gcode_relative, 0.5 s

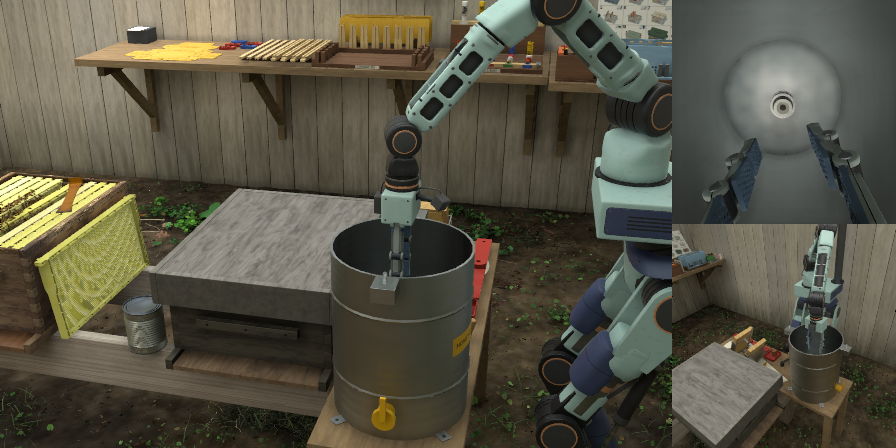R 468 265 299, 0 0 -100, 1 100 0, 54. Base. Camera 232 1605 1000, 24 -88 -40, -97 -25 -2

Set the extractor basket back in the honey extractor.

G91 G1 X3.1 Y-12.5 Z115.7 A-0.4 B-3.9 C-15.0 S49.6
